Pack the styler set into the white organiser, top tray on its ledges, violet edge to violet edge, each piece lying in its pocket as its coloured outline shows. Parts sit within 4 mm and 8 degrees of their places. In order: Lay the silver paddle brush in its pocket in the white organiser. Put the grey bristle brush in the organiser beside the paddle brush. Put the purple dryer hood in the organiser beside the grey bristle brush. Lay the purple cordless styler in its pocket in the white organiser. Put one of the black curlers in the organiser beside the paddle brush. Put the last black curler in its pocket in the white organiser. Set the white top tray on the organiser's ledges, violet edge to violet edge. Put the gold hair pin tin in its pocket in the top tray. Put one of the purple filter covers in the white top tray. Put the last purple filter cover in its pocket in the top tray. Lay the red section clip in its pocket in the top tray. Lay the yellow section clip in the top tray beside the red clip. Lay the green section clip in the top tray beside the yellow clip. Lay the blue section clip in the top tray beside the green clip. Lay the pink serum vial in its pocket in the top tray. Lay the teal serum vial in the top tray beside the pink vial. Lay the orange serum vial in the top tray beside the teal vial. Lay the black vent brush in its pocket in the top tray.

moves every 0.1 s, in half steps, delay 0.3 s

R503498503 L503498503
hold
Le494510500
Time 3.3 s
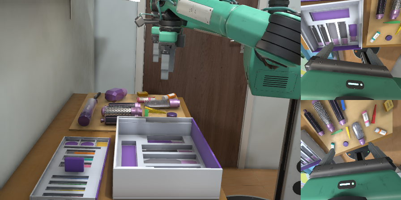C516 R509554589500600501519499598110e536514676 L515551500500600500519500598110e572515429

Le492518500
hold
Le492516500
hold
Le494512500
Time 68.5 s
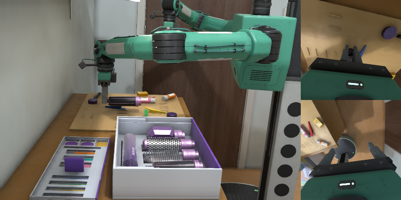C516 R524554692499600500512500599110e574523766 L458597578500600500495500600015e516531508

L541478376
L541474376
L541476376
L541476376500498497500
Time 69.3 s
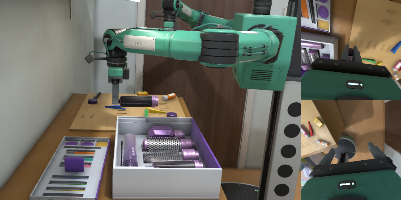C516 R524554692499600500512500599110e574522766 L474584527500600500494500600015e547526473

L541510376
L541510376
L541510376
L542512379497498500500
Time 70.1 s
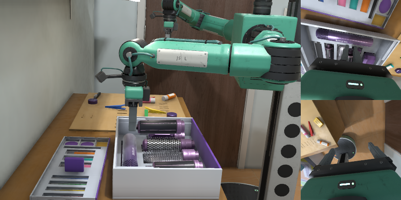C516 R524554691499600500512500599110e574522766 L491587473500600500493500600015e582531457

L539518388499498499500
L531524413
L517536453
L505532486
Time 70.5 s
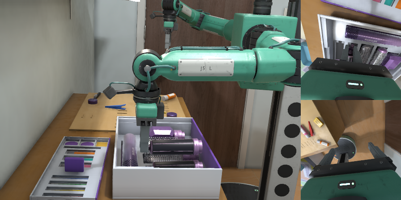C516 R524554691499600500512500599110e574522766 L500590446500600500493500600015e593532455

hold
hold
hold
hold
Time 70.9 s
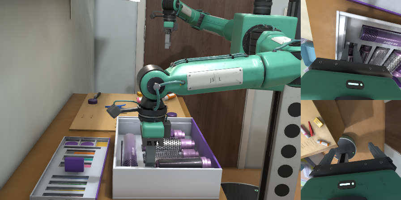C516 R524554691499600500512500599110e574522766 L503597436500600500492500600015e594532455

hold
hold
L501496504
hold
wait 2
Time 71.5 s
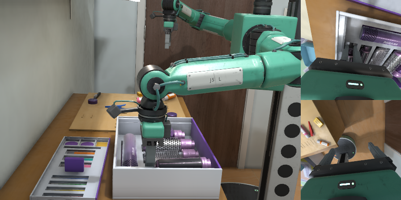C516 R524554691499600500512500599110e574522766 L503597436500600500492500600015e594532455

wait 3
L497506503500502506500
L493516504499502510500
L494522503499500507500
L501522501500500503500
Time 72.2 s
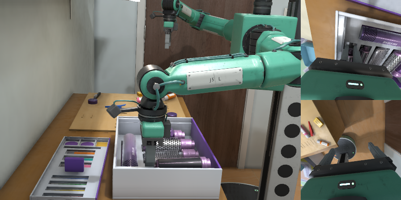C516 R524554691499600500512500599110e574522766 L503597437500600500492500600015e594532455

L507514501
L509504503
L509502503500500497500
L504506501500500494500
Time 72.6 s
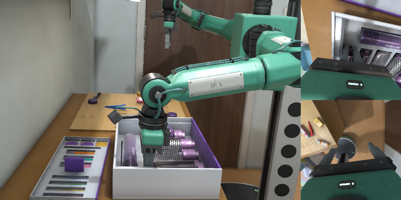C516 R524554691499600500512500599110e574522766 L502603437495600499493500600015e595532455

L501510501500500492500
L501510501
L501504501500500497500
hold
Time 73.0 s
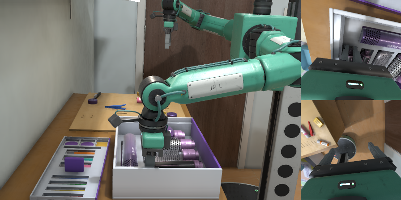C516 R524554691499600500512500599110e574522766 L503604437498600500493500600015e594532455

hold
hold
L501498501500500500510
L501498501500500500504
hold
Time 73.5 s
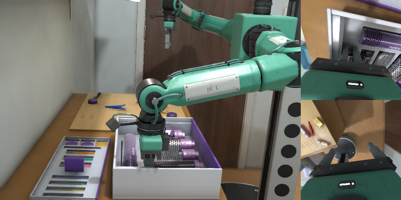C516 R524554691499600500512500599110e574522766 L502605437500600500493500600015e592532455

hold
L501492501
L501484501
L501470501
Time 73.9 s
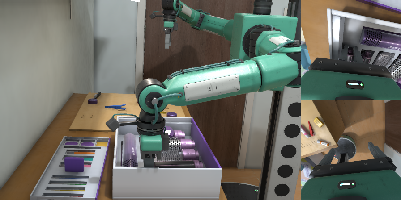C516 R524554691499600500512500599110e574522766 L502605437500600500493500600019e592532455

L501456501
L487444504
L459432511
L428436520500502500500
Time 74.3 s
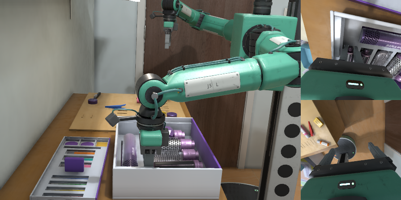C516 R524554691499600501512500599110e574522766 L502601437500600500493500600019e593532455

L403454526
L390476528500504500500
L386494529e379498542
L390506528499504501500e381496549
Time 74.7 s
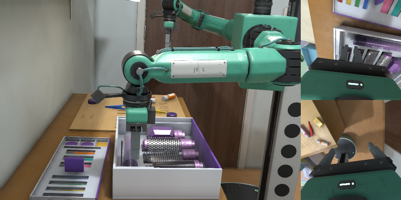C516 R524554691499600501512500599110e574522766 L491588440500600500494500600019e585532456

L396510527
L414510523497502500500
L439508517
L468504508
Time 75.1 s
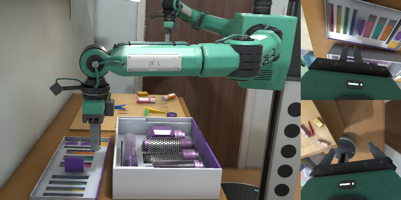C516 R524554691499600501512500599110e574522766 L466588445500600501496499600019e560531465

L489500503
hold
hold
hold
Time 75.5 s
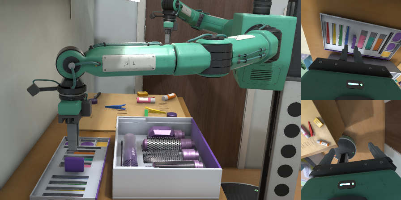C516 R524554691499600500512500599110e574522766 L454590449501600500497500600019e544533475

hold
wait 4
L503496500
hold
L504496501
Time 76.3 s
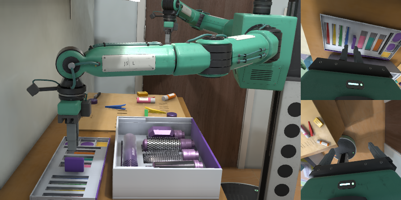C516 R524554691499600500512500599110e574522766 L454590448500600500497500600019e544533475

hold
hold
hold
hold
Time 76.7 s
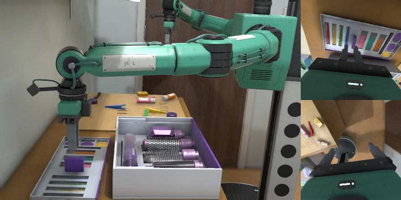C516 R524554691499600500512500599110e574522766 L454590448500600500497500600019e544533475

hold
L500514511501500501515
L500534520
L502550516
L502556510
L503548506
L503532503
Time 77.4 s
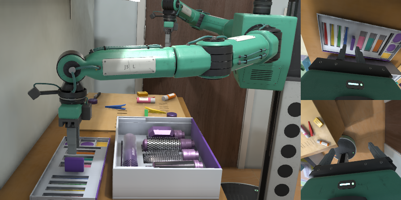C516 R524554691499600500512500599110e574522766 L454594450500600500497500600034e544534475

L501514501
hold
L503496503
hold
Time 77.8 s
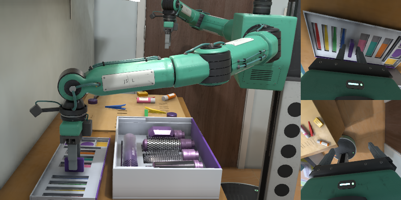C516 R524554691499600500512500599110e574522766 L454605451500600501497499600034e544539475

hold
hold
L501496501499500501466
hold
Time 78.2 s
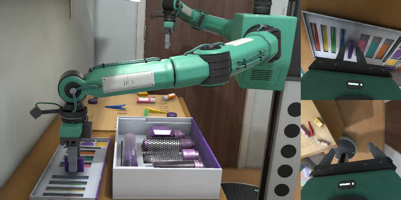C516 R524554691499600500512500599110e574522766 L454605451500600501497499600034e544539476

hold
hold
L504488501499500499500
L504472501e494484503
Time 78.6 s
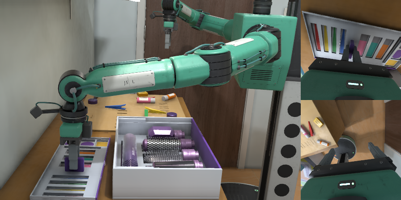C516 R524554691499600500512500599110e574522766 L454605451499600500497500600012e544539475

L501450501
L501432501
L503424503
L503422503
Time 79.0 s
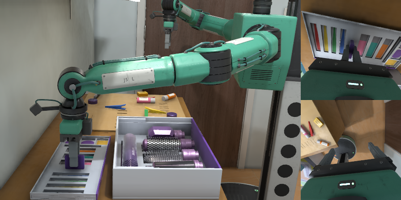C516 R524554691499600501512500599110e574522766 L454602451500600500497500600012e544537475

L509428505
L521438507501498501500
L545456510
L577480513500498500500
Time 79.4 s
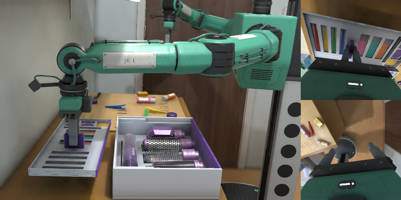C516 R524554691499600501512500599110e574522766 L454586451500600500497500600012e545532474

L595494517
L601496519503498500500
L599496521
L599498521501498499500
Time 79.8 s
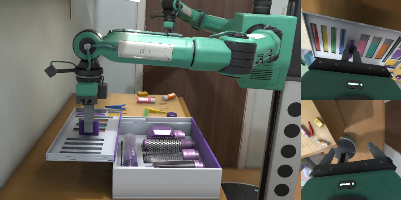C516 R524554691499600500512500599110e574522766 L466580453499600499496501600012e556530467

L598498519501498499500
L598496519501498499500
L595496519503496500500e585506487
Re496506499 L589498517e579512490
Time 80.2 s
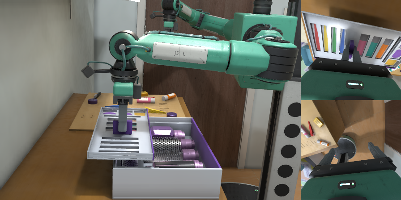C516 R524554691499600500512500599110e574522766 L485579457499600499495501600012e578531458

L568504513
L538516509501500499500
L517520505
hold
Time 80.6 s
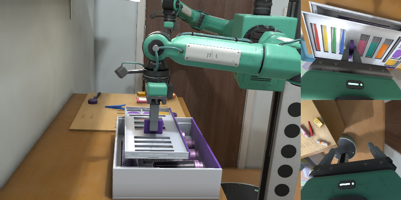C516 R524554691499600500512500599110e574523766 L507580460499600500492500600012e598532454

hold
hold
hold
hold
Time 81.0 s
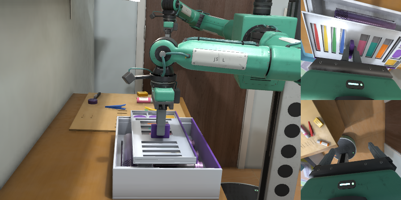C516 R524554691499600500512500599110e574523766 L510583461500600500492500600012e603532454

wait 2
L521496504501500504500
L541494506503500506500
L554492507504500507500
L553492509506500508500e561510506
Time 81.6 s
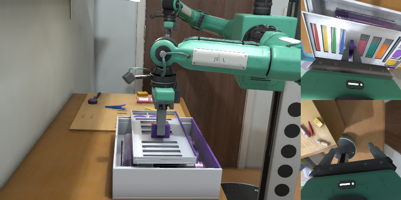C516 R524554691499600500512500599110e574522766 L510583461500600500492500600012e603532454

L538498506
L520506502
L511508500500502500500
L510504498
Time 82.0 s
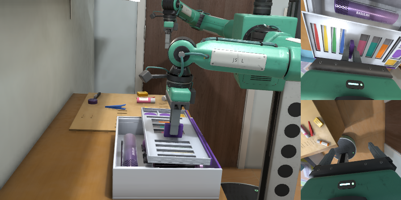C516 R524554691499600500512500599110e574522766 L520582462495600503492497600012e616533455

L508504497
L506508500
L501512501499500496500
L500514503498500493500
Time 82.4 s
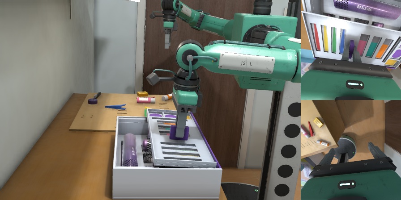C516 R524554691499600500512500599110e574522766 L523584462494600503493496600012e619534455

L500512503498500493500
L500508503497500494500
hold
hold
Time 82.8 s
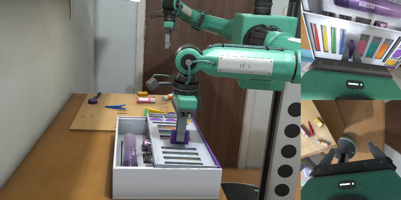C516 R524554691499600500512500599110e574522766 L523587462497600502493497600012e618533455

hold
L501500501500500500540
L501500501500500500540
L501500501500500500540
L501498501500500500521
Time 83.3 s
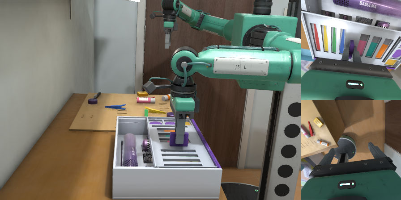C516 R524554691499600500512500599110e574522766 L523589462499600501493499600012e616533455

hold
hold
L501492501
L501482501
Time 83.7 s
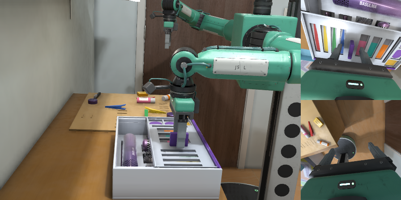C516 R524554691499600500512500599110e574522766 L523589462500600501493499600058e616533455

L503468503
L502454507
L496452533500506500500
L490462577500514500500e470504499
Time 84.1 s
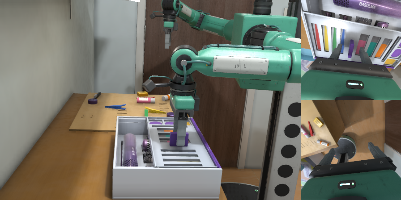C516 R524554691499600500512500599110e574522766 L523587462500600501493499600058e616533455

L485478611500522500500e455504498
L483494625500526500500
L483504630500526500500
L484508632500526500500
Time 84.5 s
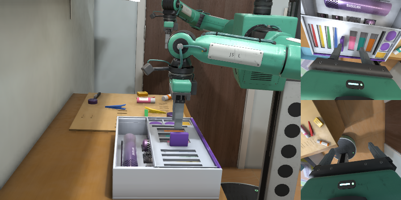C516 R524554691499600501512500599110e574522766 L521578473500600501500499600058e613533454

L484508632501526499500
L483508630503526500500
L483508630501526501500
L483508630501524501500
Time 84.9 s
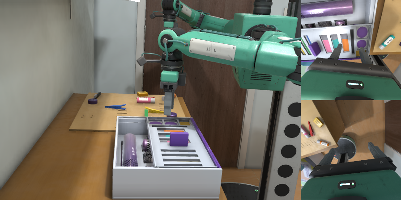C516 R524554691499600501512500599110e574522766 L517580501500600500520500598058e600532454

Re497500497 L483508630500524500500e380492538
L484508629500526500500e376488548
L483506630501526501500e375492560
L484510629503526500500e378498572
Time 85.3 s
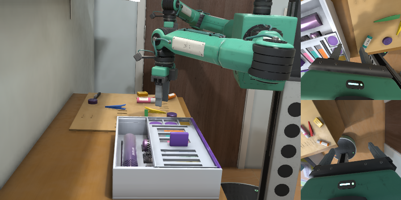C516 R524554691499600501512500599110e574522766 L513582529500600500538500592058e577531458

L483510628501526499500e381498580
L481508629500526500500
L483508628501526501500
L484508629501526501500
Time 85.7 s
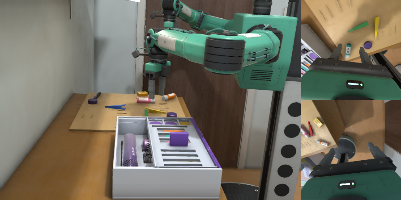C516 R524554692499600501512500599110e574522766 L509584558501600500556500583058e550529471

L484508626501526501500e414504612
L483508628501526501500e424498616
L483508628501524501500
L483508628501524501500
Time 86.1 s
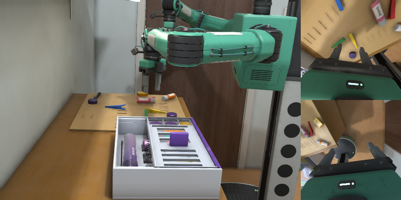C516 R524554692499600500512500599110e574522766 L504586586500600500571500570058e527530492

L483508628501526501500
L483508628501526501500e463506628
L483508625501526501500e474502625
L482508619501524501500
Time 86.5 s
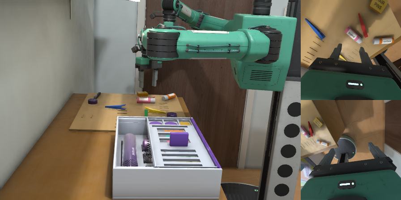C516 R524554692499600500512500599110e574522766 L500588614500600500583500556058e512530519

L485506599501520501500
L487504571501514501500
L491502538501508501500
L497498511501504501500
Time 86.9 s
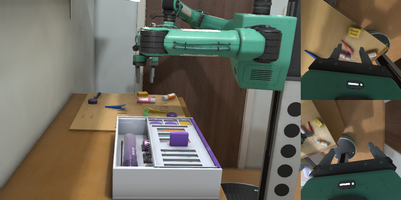C516 R524554692499600500512500599110e574522766 L497591642501600499592500539058e505532546

hold
hold
L500498497
hold
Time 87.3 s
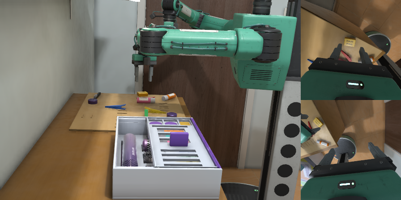C516 R524554692499600500512500599110e574522766 L495591649500600500594500534058e505533557

hold
L500500494
hold
hold
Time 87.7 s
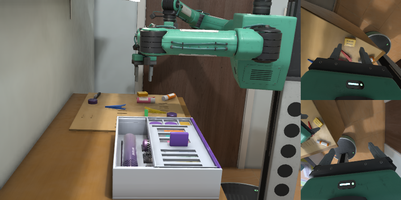C516 R524554692499600500512500599110e574522766 L495591649500600500594500534058e505533557

hold
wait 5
L501518493500498500508
L501538490
L503552491500498500500e501524496
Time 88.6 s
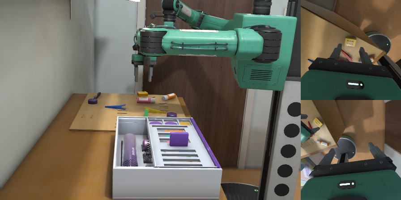C516 R524554692499600500512500599110e574522766 L495591649500600500594500534058e505533556

L501556496
L503546497
L501532499
L501514499
